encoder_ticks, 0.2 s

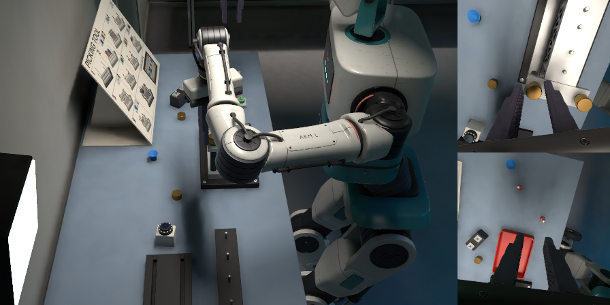R joints 114 67 -86 103 106 -113 -62, 399 -360 229, 0 0 -100, -98 -20 0, 32. L joints 96 30 -79 106 99 -102 -160, 408 96 146, 0 0 -100, -85 -52 0, 34. Torso joints 330. Base. Camera 301 1118 981, 5 -76 -65, -100 -8 2
3351,2811,1069,3219,3256,758,1344,32,3143,2386,1152,3256,3177,886,222,34,330,0,0,2048

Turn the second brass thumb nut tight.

3351,2811,1069,3219,3256,758,1344,32,3156,2387,1136,3255,3185,898,488,34,330,0,0,2048
